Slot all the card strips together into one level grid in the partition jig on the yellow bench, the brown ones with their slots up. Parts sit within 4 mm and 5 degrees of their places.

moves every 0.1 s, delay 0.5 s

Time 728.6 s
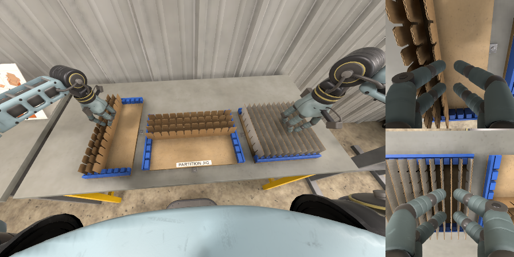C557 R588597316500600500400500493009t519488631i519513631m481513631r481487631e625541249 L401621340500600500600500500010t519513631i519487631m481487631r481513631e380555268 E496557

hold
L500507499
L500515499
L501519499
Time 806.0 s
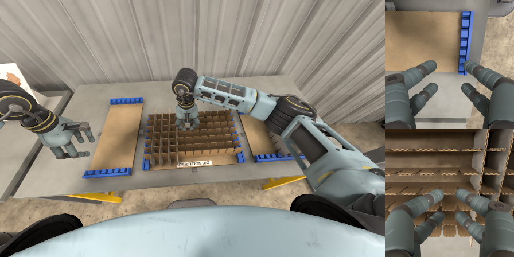C557 R497619333500600500400500493014t518485631i519515631m481515630r481485631e568571305 L406602299500600500508500400034t519525631i519475631m481475631r481525631e372548231 E496557

R570500505t500499500m500501501
R570500504
R570500504
R570500504500500500500
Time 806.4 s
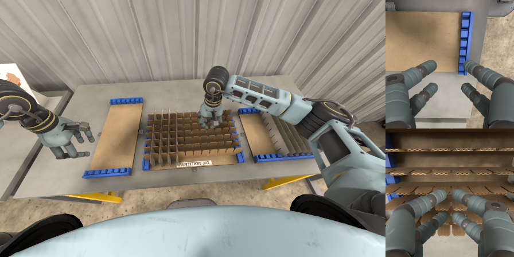C557 R520619334500600500400500493006t518488630i519510630m481511630r481490630e588570299 L406602299500600500508500400034t519525631i519475631m481475631r481525631e371548231 E496557

R569499505
R569500505
R569500504
R568500504
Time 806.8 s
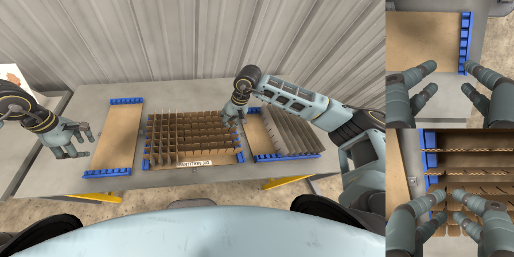C557 R544619336500600500400500493008t518487631i519512631m481512631r481489631e604567288 L406602299500600500508500400034t519525631i519475631m481475631r481525631e371548231 E496557

R564504503
R557508504
R544511503
R531510502
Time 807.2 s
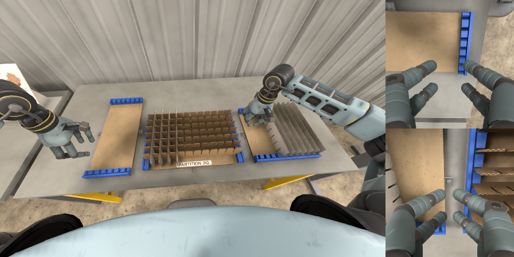C557 R569619338499600500400499493008t518487631i519512631m481512631r481488631e615563276 L406602299500600500508500400034t519525631i519475631m481475631r481525631e371548231 E496557

R517507500
hold
hold
hold
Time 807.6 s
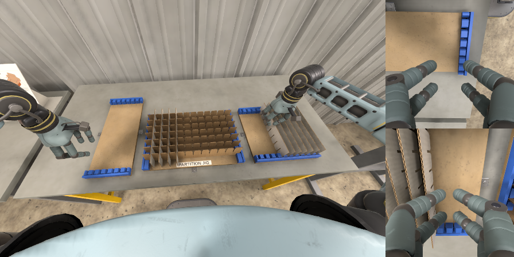C557 R591620339499600499400499493008t518487631i519512631m481512631r481488631e620559268 L406602299500600500508500400034t519525631i519475631m481475631r481525631e371548231 E496557

hold
hold
R499499499
R498499499
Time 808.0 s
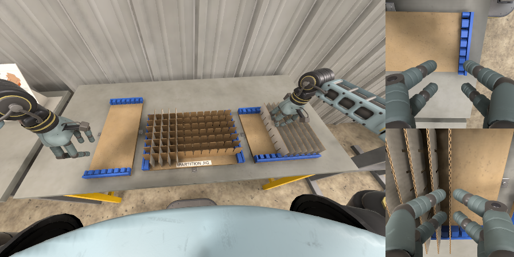C557 R599623340500600500400499493008t518487631i519512631m481512631r481488631e620559267 L406602299500600500508500400034t519525631i519475631m481475631r481525631e371548231 E496557

hold
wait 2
R500507499
R500514499
R500518499
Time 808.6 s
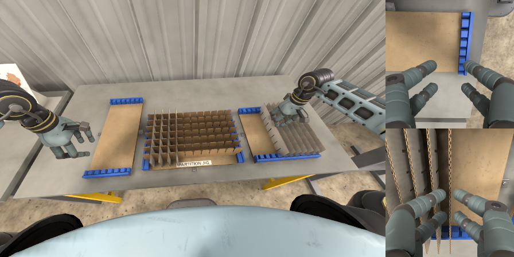C557 R599623340500600500400500493008t518487631i519512631m481512631r481488631e620559267 L406602299500600500508500400034t519525631i519475631m481475631r481525631e371548231 E496557

R500516499t500504500i500496500m500495500r500505500
R500511499
R500506499501500500500t500504500i500495500m500495500
Rt500504500i500495500m500495500r500505500
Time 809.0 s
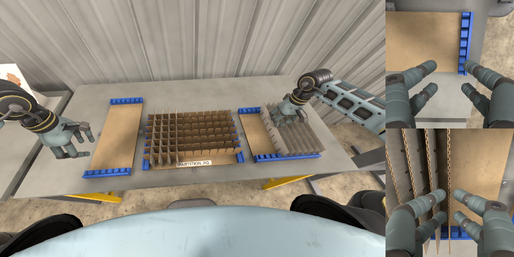C557 R599624340500600500400500493008t518487631i519512631m481512631r481488631e620559267 L406602299500600500508500400034t519525631i519475631m481475631r481525631e371548231 E496557

Rt500504500i500501500m500499500r500500499
Rt500502499i500496498m500496498r500505498
Rt500506497i500489494m500488494r500512494
Rt500510495i500481491m500481490r500518491
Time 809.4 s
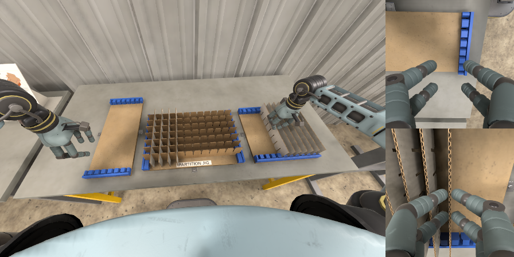C557 R599630340500600500400500493003t518491631i519509631m481509631r481491631e620561267 L406602299500600500508500400034t519525631i519475631m481475631r481525631e371548231 E496557

R500499499t500511494i500481490m500480489r500519490
R500492499i500482491m500481490
R499483499m500482490
R497469499
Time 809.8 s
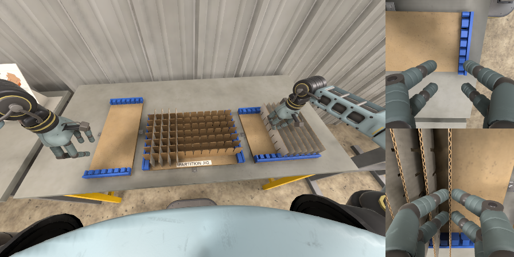C557 R599630340500600500400500493000t518492631i519509631m481508631r481492631e620561267 L406602299500600500508500400034t519525631i519475631m481475631r481525631e371548231 E496557

R491459498e502488500
R478455497
R462458496
R447470495
